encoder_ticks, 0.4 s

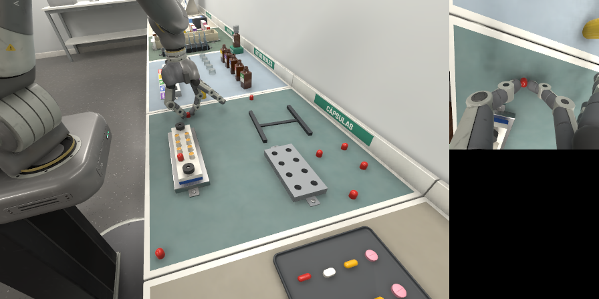R joints 30 28 69 129 -51 55 37, 402 206 26, 0 0 -100, 97 22 0, 10, tips 0 -18 176, 30 123 158, 0 15 178, -30 123 158. Torso joints 665. Base. Camera 361 -472 407, 18 74 -65, 96 -28 -6
2384,2364,2839,3511,1463,2675,2468,10,0,-18,176,30,123,158,0,15,178,-30,123,158,665,0,0,2048

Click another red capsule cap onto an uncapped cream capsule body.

2403,2351,2859,3508,1478,2688,2449,0,0,-8,173,30,110,168,0,0,172,-30,111,168,665,0,0,2048
